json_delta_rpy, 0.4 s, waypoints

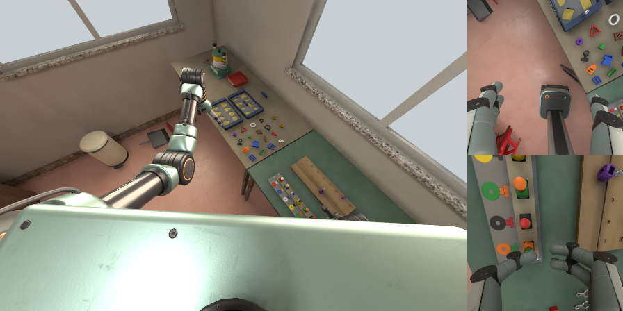R 197 -430 50, 10 -14 -98, 57 -81 17, 17, tips 0 -21 134, 12 14 130, -12 14 130. L 599 165 262, 0 0 -100, 0 -100 0, 126, tips 0 75 145, 12 -74 147, -12 -74 147. Base. Camera 117 2 852, 47 2 -88, 5 -100 0

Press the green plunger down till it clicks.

{"right": {"position": {"x": 9.4, "y": 7.8, "z": 7.1}, "rotation": {"roll": -0.1, "pitch": -0.1, "yaw": -0.1}, "grip": 0.12, "thumb": {"thumb_x": 0.0, "thumb_y": 4.0, "thumb_z": -3.2}, "index": {"index_x": 0.0, "index_y": 0.7, "index_z": 0.4}, "middle": {"middle_x": 0.0, "middle_y": 0.8, "middle_z": 0.3}}, "left": {"position": {"x": -0.2, "y": -0.1, "z": -0.1}, "rotation": {"roll": 0.0, "pitch": -0.1, "yaw": 0.0}}, "base": {"forward": -0.1, "left": 0.1, "turn_left": 0.0}}
